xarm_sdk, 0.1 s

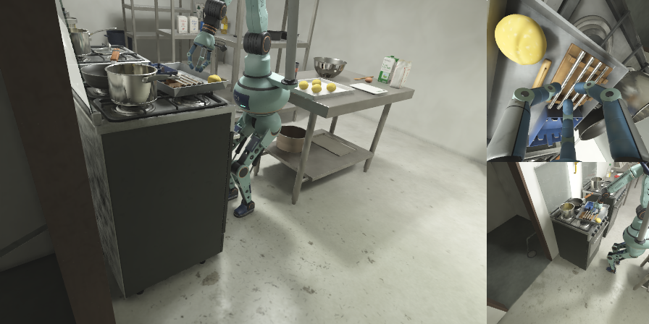R 413 139 1012, 36 5 -93, 92 11 36, 25, tips 0 -20 147, 18 10 146, -18 11 146. Base. Camera 1078 1317 1314, -56 -67 -49, -80 60 10
arm.set_servo_cartesian([412.7, 138.9, 1012.0, 158.6, -0.5, 96.8])
arm.set_gripper_position(149)
arm.move_thumb(0.0, -20.3, 147.0)
arm.move_index(17.7, 10.1, 146.4)
arm.move_middle(-17.7, 10.6, 146.4)
base.move(0.0, 0.0, 0.0)

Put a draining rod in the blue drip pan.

arm.set_servo_cartesian([416.1, 136.9, 1007.0, 158.6, -0.5, 96.8])
arm.set_gripper_position(148)
arm.move_thumb(0.0, -20.4, 147.0)
arm.move_index(17.4, 9.8, 146.4)
arm.move_middle(-17.9, 10.5, 146.4)
